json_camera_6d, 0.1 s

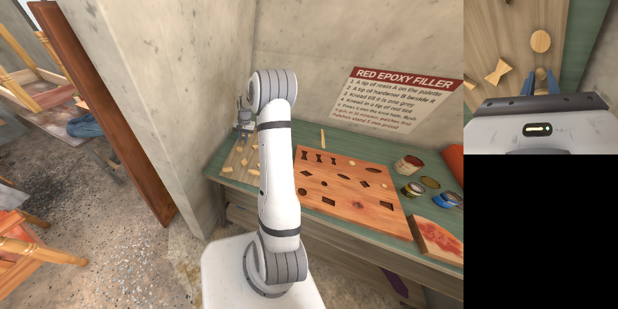R 64 -84 887, 0 69 73, -97 -19 18, 23. Base. Camera 627, 0 -68 -73
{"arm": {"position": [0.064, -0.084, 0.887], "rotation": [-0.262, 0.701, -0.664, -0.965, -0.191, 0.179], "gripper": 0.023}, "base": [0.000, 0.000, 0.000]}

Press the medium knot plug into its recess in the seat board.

{"arm": {"position": [0.075, -0.096, 0.861], "rotation": [-0.283, 0.696, -0.660, -0.959, -0.206, 0.194], "gripper": 0.014}, "base": [0.000, 0.000, 0.000]}
